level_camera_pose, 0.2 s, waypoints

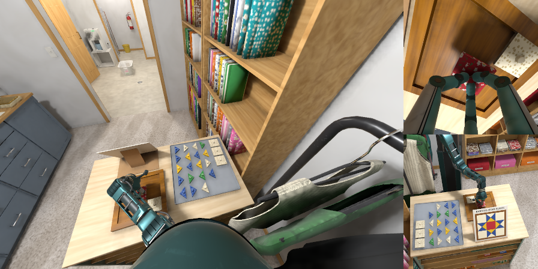R -370 800 300, 1 100 0, 26 0 -97, 9, tips 0 -13 151, 11 6 152, -12 7 152. Base. Camera 1707, 0 72 69, 100 0 0
R407700325501600500526500403009t500500500i500500500m500500500 B500500500

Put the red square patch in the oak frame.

R408700325500600500526500404000t500508496i488493493m513492493
